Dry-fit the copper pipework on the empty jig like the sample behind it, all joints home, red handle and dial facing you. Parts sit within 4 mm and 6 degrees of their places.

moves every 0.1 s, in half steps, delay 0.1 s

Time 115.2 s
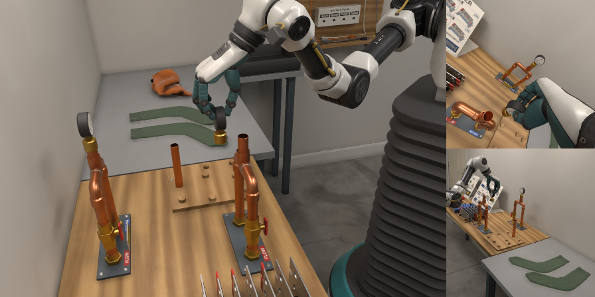C531 R495580422499600505403500476016t515530624i520561625m504561625r487556622l472558609e568585460

R554446459
R538472473
R525490483
R514500492
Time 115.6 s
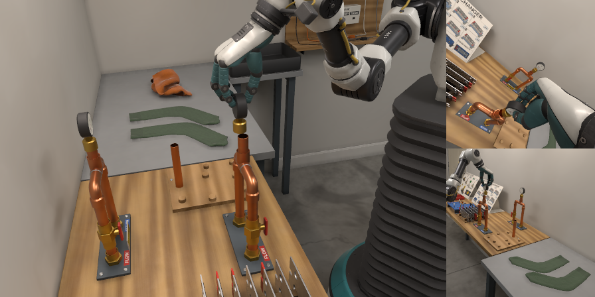C531 R504572415500600505403501475016t515530624i521561626m504561625r487556622l472558609e573578453

hold
hold
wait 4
R504500498
R506504498
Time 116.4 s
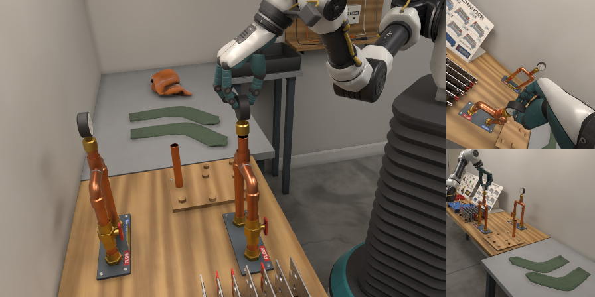C531 R505572414500600505403501475016t515530624i521561626m504561625r487556622l472558609e575578452

R506508498
R506508498
R504508498
R503508501
